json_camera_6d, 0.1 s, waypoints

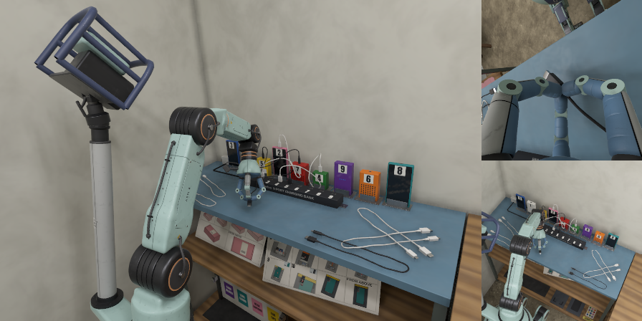R 33 146 1012, 1 97 -23, 18 22 96, 2, tips 0 -8 131, 8 4 132, -9 4 131. Base. Camera 527, -11 -93 -34
{"arm": {"position": [0.033, 0.146, 1.012], "rotation": [-0.984, 0.052, 0.170, 0.178, 0.224, 0.958], "gripper": 0.002, "thumb": [0.000, -0.008, 0.131], "index": [0.008, 0.004, 0.132], "middle": [-0.009, 0.004, 0.131]}, "base": [0.000, 0.000, 0.000]}

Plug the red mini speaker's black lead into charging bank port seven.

{"arm": {"position": [0.033, 0.143, 1.011], "rotation": [-0.984, 0.052, 0.170, 0.177, 0.226, 0.958], "gripper": 0.000, "thumb": [0.000, -0.008, 0.131], "index": [0.005, 0.003, 0.129], "middle": [-0.005, 0.003, 0.129]}, "base": [0.000, 0.000, 0.000]}
